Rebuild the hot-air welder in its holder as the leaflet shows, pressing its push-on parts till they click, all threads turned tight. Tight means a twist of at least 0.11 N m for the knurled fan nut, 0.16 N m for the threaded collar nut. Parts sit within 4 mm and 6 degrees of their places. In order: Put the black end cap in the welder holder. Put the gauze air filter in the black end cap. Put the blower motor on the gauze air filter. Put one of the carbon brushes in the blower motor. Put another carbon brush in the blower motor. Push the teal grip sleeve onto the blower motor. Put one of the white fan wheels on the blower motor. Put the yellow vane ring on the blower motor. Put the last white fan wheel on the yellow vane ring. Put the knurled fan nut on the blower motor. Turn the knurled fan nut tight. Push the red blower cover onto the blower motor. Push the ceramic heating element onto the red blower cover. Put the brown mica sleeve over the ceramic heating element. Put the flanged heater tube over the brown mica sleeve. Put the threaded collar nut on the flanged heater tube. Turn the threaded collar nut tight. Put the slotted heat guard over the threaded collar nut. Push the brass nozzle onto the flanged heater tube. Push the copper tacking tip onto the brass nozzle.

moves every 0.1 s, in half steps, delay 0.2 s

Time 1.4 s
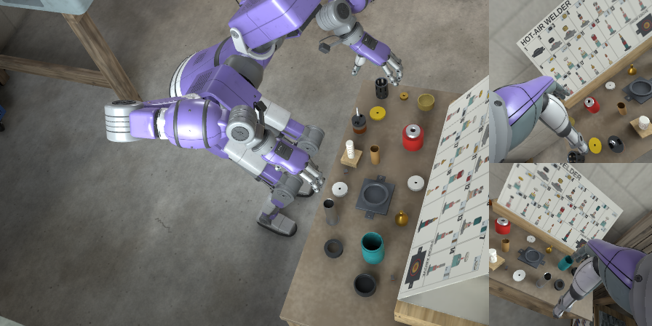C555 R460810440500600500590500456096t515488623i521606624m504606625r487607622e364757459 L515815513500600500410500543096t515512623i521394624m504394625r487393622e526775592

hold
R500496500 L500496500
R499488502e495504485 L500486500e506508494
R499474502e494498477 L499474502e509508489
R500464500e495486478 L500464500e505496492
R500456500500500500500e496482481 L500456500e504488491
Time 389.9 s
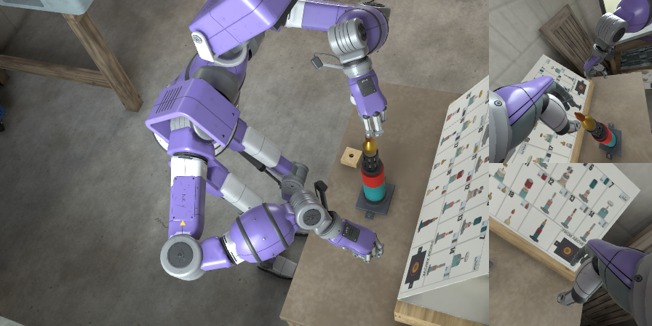C555 R494830393500600500593500464043t515507624i515586625m507544575r490540566e399783378 L507785457501600496469504595030t516475624i524430626m507431625r490460565e517785537

L539520601503508502500
L542544608503510502500
L541554607502510501500
L542560605503510499500
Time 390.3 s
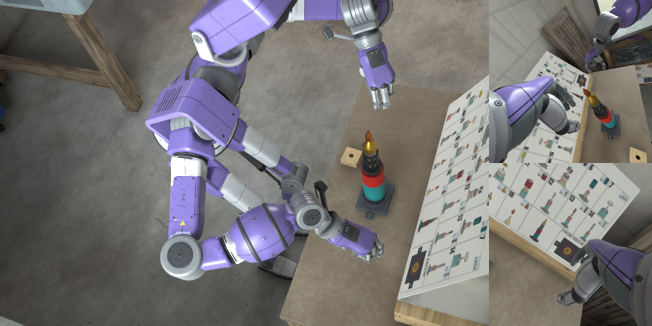C555 R494830393500600500593500464043t515507624i515586625m507544575r490540566e399783378 L515787477500600497475503597030t515476624i524430626m507431625r490460566e514789557

L539560601504510500500
L535554589503508502500
L531548577502506501500
L523534557503504499500
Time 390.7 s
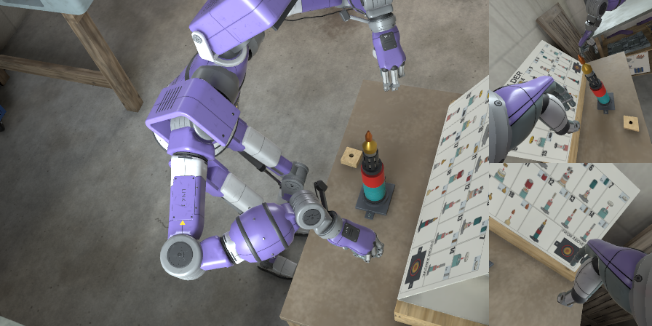C555 R494830393500600500593500464043t515507624i515586625m507544575r490540566e399783378 L523800499500600499482501598030t515476624i524430626m507431625r490460566e503794581

L516524539
L509514520
L505506510
L501502506
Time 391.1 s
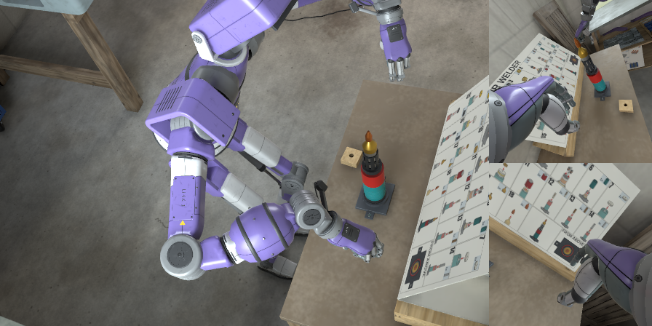C555 R494830393500600500593500464043t515507624i515586625m507544575r490540566e399783378 L527805508500600500484500599030t515476624i524430626m507431625r490460566e497794589

hold
hold
hold
hold
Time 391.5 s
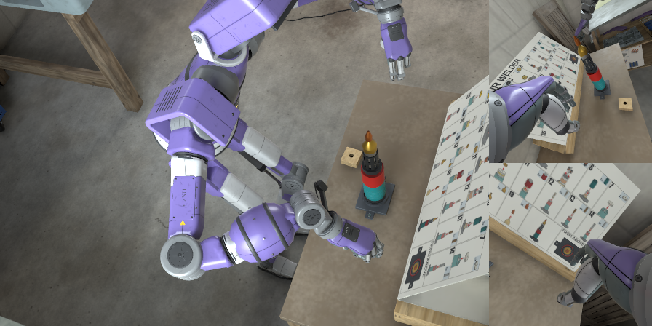C555 R494830393500600500593500464043t515507624i515586625m507544575r490540566e399783378 L527806509500600500484500599030t515476624i524430626m507431625r490460566e496793590

hold
hold
hold
hold
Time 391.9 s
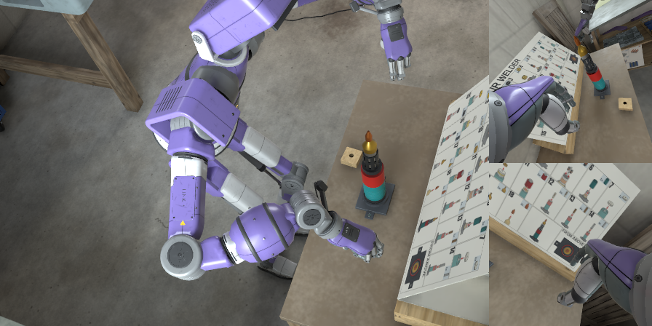C555 R494830393500600500593500464043t515507624i515586625m507544575r490540566e399783378 L527806509500600500484500599030t515476624i524430626m507431625r490460566e496794590

hold
hold
hold
hold
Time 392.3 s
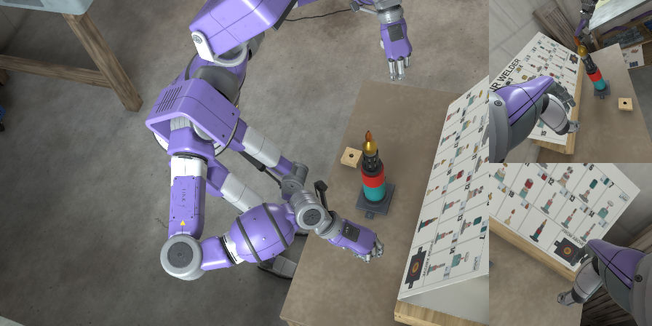C555 R494830393500600500593500464043t515507624i515586625m507544575r490540566e399783378 L527806509500600500484500599030t515476624i524430626m507431625r490460566e496794590

done
